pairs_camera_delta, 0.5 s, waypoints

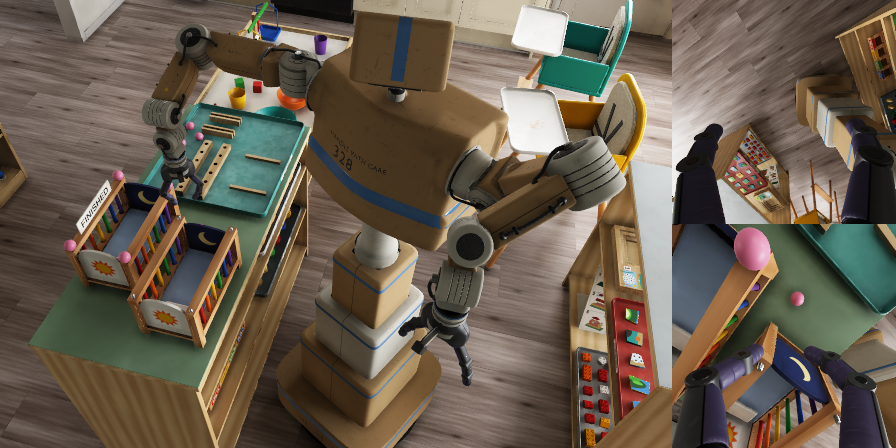R -438 -74 1671, -4 65 76, 91 -29 29, 42, tips 0 -30 146, 0 29 146. L 187 247 1093, -3 65 76, -74 -53 42, 126, tips 0 75 146, 0 -74 147. Base. Camera 1439, 4 -65 -76

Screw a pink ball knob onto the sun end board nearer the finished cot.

R: position x=+7 y=+36 z=+111 rotation rx=+0.1 ry=-6.3 rz=-7.3 grip=+1 thumb thumb_x=+0 thumb_y=+0 thumb_z=+0 index index_x=+0 index_y=+0 index_z=+0 | L: position x=+0 y=+0 z=+0 | base forward=+0 left=+0 turn_left=+0.0
